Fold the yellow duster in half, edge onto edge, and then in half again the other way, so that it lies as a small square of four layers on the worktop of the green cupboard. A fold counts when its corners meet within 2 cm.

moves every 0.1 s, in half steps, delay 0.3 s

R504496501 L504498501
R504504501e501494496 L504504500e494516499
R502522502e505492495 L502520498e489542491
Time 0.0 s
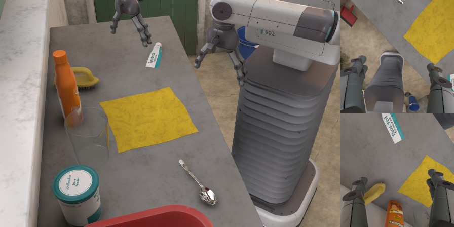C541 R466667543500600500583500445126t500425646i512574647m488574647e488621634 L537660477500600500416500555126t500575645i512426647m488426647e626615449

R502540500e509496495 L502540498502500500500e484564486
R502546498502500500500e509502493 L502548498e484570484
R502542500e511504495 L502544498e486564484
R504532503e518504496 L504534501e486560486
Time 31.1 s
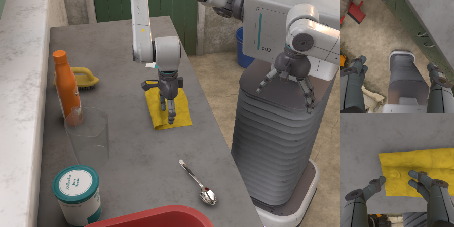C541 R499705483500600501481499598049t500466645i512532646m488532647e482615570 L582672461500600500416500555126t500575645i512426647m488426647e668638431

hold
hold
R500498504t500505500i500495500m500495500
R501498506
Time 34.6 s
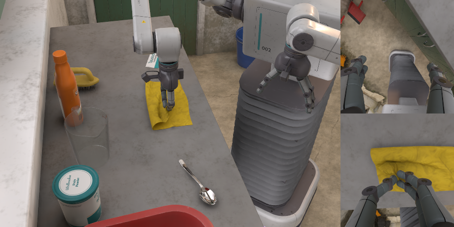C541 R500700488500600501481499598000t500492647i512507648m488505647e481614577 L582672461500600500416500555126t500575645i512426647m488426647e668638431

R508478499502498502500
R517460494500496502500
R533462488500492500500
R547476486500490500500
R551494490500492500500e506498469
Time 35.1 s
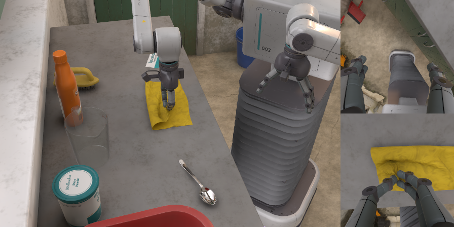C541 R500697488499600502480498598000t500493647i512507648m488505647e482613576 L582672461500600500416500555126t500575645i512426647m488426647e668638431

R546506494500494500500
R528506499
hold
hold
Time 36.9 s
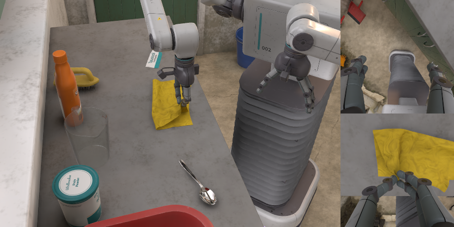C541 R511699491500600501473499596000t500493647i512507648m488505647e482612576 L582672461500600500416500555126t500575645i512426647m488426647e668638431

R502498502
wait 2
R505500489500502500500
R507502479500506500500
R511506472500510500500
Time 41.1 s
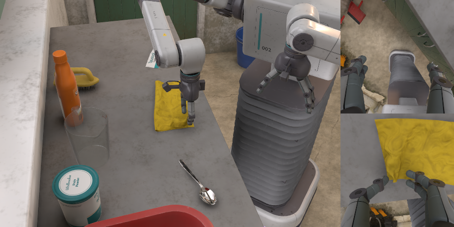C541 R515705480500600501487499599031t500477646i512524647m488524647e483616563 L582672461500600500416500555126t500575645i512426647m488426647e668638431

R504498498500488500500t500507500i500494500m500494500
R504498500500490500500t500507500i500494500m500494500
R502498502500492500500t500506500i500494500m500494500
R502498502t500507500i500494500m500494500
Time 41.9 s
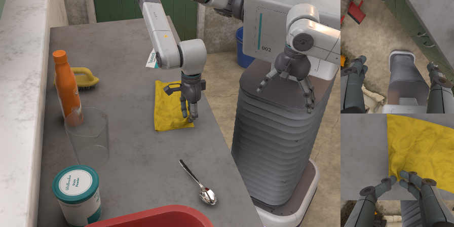C541 R516705480500600501473499596002t500492646i512511647m488510647e483617562 L582672461500600500416500555126t500575645i512426647m488426647e668637431

Ri500493499m500494500
hold
R500498502t500505498i500496498m500498499
R499500506t500506497i500495498m500497498
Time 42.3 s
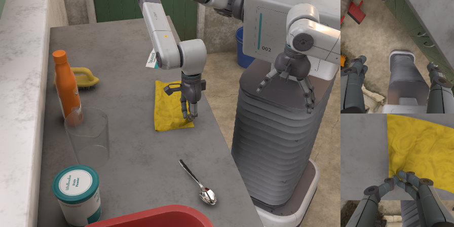C541 R516705480500600501474499596000t500495647i512509648m488505647e483617562 L582672461500600500416500555126t500575645i512426647m488426647e668637431

R497500508
R496502513
R496504513t500506498
R495506511
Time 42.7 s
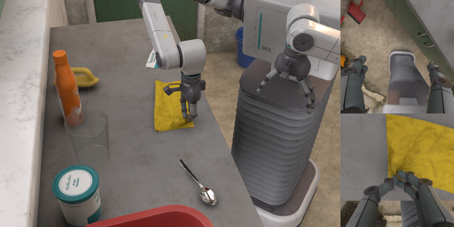C541 R516706480500600501474499596000t500495647i512508648m488504647e483617563 L582672461500600500416500555126t500575645i512426647m488426647e668638431

R495504509
R497504508
R499504506
hold
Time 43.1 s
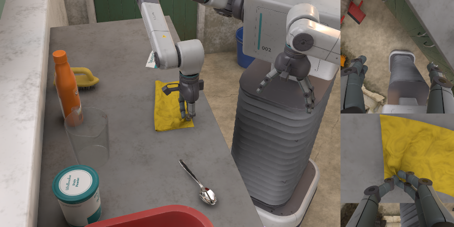C541 R514707482500600501474499596000t500496647i512509648m488504647e482618565 L582672461500600500416500555126t500575645i512426647m488426647e668638431

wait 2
R502500500t500503498i500497498m500499499
R502500498t500493499i500504499m500508500
R503498496t500482499i500513499m500517500
R503498496t500481499i500515499m500518499
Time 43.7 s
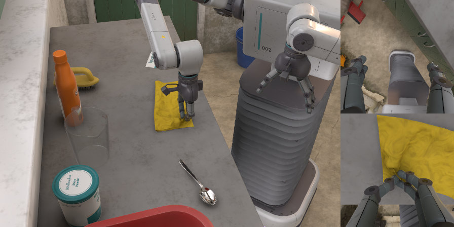C541 R514708483500600501474499596000t500496647i512509648m488504647e482618565 L582672461500600500416500555126t500575645i512426647m488426647e668638431

R503498496t500484500m500514500
R503496496t500492500m500507500
R503496496
R503498496
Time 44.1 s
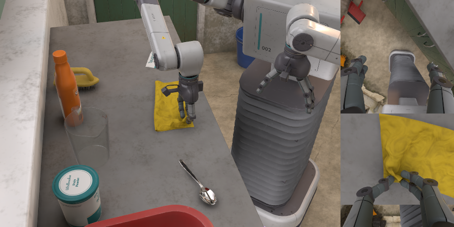C541 R514708482500600501474499596023t500480645i512520647m488520646e482618564 L582672461500600500416500555126t500575645i512426647m488426647e668638431

R503498496
R503496496
R503496496
R503498496
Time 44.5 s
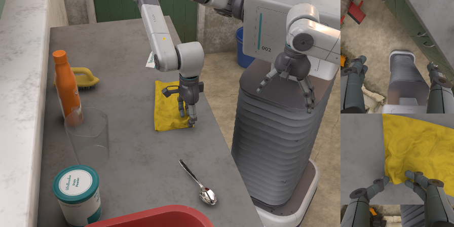C541 R515708480500600501474499596033t500474646i512524646m488524647e483618562 L582672461500600500416500555126t500575645i512426647m488426647e668637431

R501498496
R501496496
R502496498
hold
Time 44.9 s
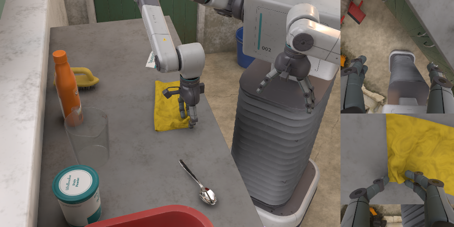C541 R515708479500600501474499596033t500474646i512524646m488524647e483618561 L582672461500600500416500555126t500575645i512426647m488426647e668637431

hold
R503474508500504500500e497502506
R504452518500510500500 L498498502
R505438544500526500500 L479498507
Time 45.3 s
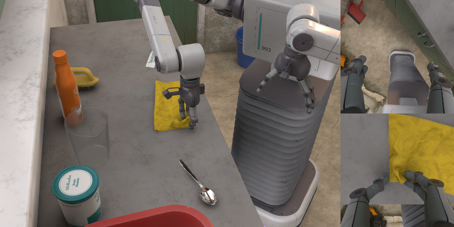C541 R515708478500600501474499596033t500474646i512524646m488524647e483618561 L582672461500600500416500555126t500575645i512426647m488426647e668637431

R511440569500542500500 L457500509
R511452585500552500500 L439504512500500498500
R511470587500556500500 L431508513498500498500
R513482589500558500500e494504577 L425512513498500498500
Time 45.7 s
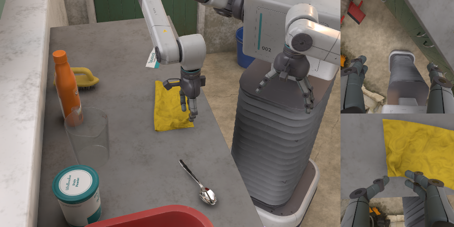C541 R516698485500600501487499599033t500474646i512524646m488524647e482614571 L579672461500600500416500555126t500575645i512426647m488426647e663637431

R513488587500556500500e493514575 L429514511498500498500
R513494589502556500500e494520577 L431518511498500498500
R515500589502558500500e496526577 L431518511498500498500
R515510587500556502500e495536575 L433524512498500498500
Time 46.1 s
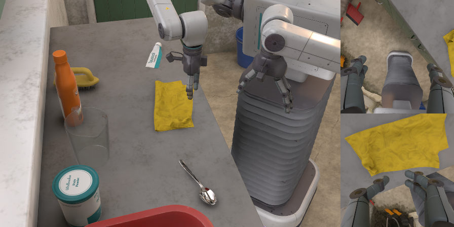C541 R518693503500600500528500596033t500474646i512524646m488524647e481614589 L564675463502600500416502555126t500575645i512426647m488426647e648636433

R514516583500554502500 L435526510498500498500
R512522563502542500500 L437530510496500499500
R509524541502528500500 L441536509
R507516521502514500500 L444542507498500498500
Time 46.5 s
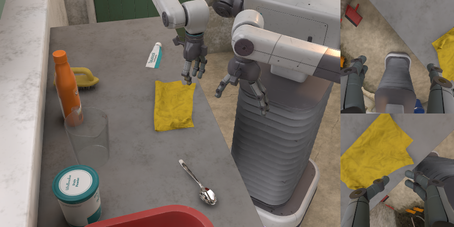C541 R520694519500600500560500580033t500474646i512524646m488524647e480619603 L551679465504600499417504555126t500575645i512426647m488426647e636637436

L452548506498500498500
L465548506
R502496502 L482542504498500500500
L496524502
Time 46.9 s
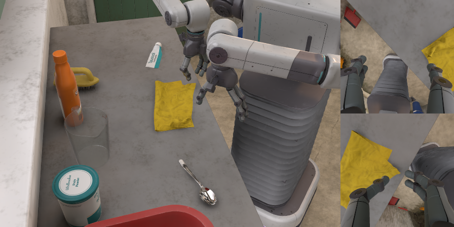C541 R522699529500600500577500564033t500474646i512524646m488524647e480627612 L536689467507600496417508555126t500575645i512426647m488426647e620640443

hold
hold
R513502508502500498500 L502518498
R524508517505500493500 L500538498
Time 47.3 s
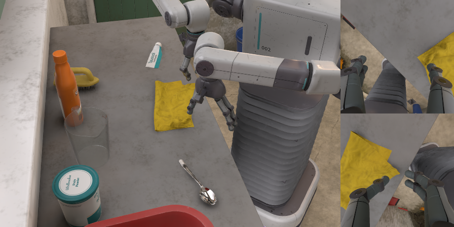C541 R522699529500600500577500564033t500474646i512524646m488524647e480627612 L532696467507600496417509555126t500575645i512426647m488426647e618643444

R527520519509500489500 L500546498
R520530516511502489500 L500538500
R513534510509500491500 L502526500
R509528505503500496500 L502512500
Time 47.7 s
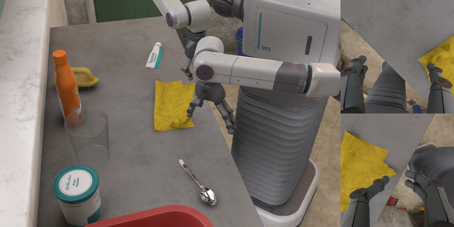C541 R525700532503600503577496564033t500474646i512524646m488524647e479628612 L531702467507600495417509555126t500575645i512426647m488426647e618646444

R504518501 L502502500
R502510502
R502502502500500500500 L504498501
hold
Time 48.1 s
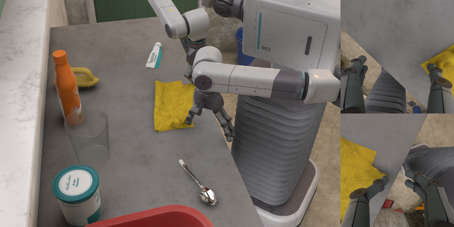C541 R527707534509599508577488563033t500474646i512524646m488524647e478628610 L531707467507600496417508555126t500575645i512426647m488426647e618648444

hold
R502500502
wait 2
L502500500
R502498504
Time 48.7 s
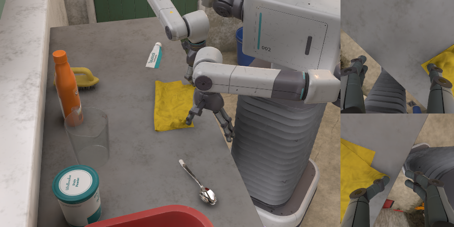C541 R527708534509599507577489563032t500475645i512524646m488524647e478628610 L531707467507600496417508555126t500575645i512426647m488426647e618648444

R499498506502498500500
R493498511500496500500
R490498515500494500500
R484498518500492500500
R480500519500490500500
R478498521500490500500
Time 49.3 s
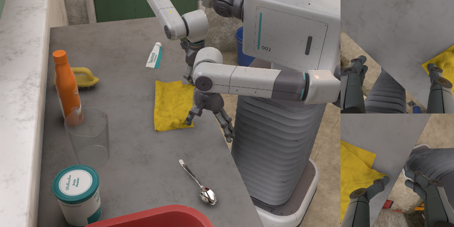C541 R525708536509599508575488565032t500475645i512524646m488524647e478632613 L531707467507600496417508555126t500576645i512426647m488426647e618648444

R476498521502490500500
R476498517502490500500 Lt500499501
R474498515500488500500
R475498513500490500500t500498501
